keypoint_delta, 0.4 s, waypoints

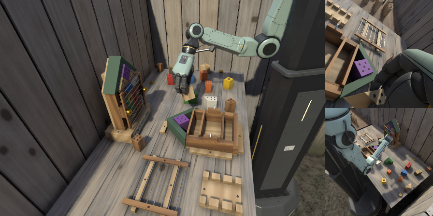R 62 472 781, -5 100 4, -53 0 -85, 25, tips 20 33 148, 31 77 150, 8 77 149, -13 52 68. Base. Camera 637, -6 59 80, 99 10 0

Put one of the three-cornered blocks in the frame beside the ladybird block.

R530486489508501477516501508t502521494i498489497m500490496r500500500 B500500500
